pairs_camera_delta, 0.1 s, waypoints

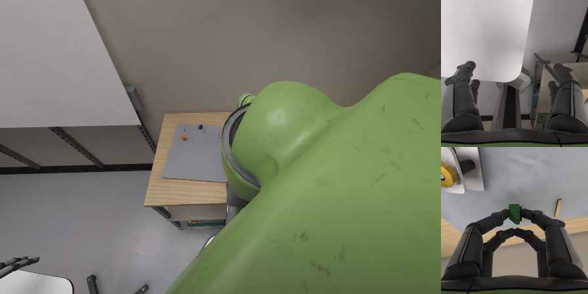R 128 -75 869, 7 34 94, -96 -23 16, 16, tips 19 -14 146, 18 18 147, -18 5 143, -18 -5 143. L -581 400 449, 0 57 82, 5 -82 57, 126, tips 18 74 147, 18 -74 147, -18 -74 147, -18 74 147. Base. Head -56 55. Camera 799, 0 -57 -82

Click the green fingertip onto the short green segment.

R: position x=+53 y=+1 z=-63 rotation rx=-0.3 ry=-0.6 rz=-0.8 grip=-14 thumb thumb_x=+0 thumb_y=+18 thumb_z=-9 index index_x=+0 index_y=-26 index_z=-12 middle middle_x=+0 middle_y=-14 middle_z=-6 ring ring_x=+0 ring_y=+14 ring_z=-6 | L: position x=+0 y=+0 z=+0 rotation rx=-0.3 ry=+0.1 rz=+0.2 | base forward=+0 left=+0 turn_left=+0.0 | head pan=+0.6 tilt=-0.2
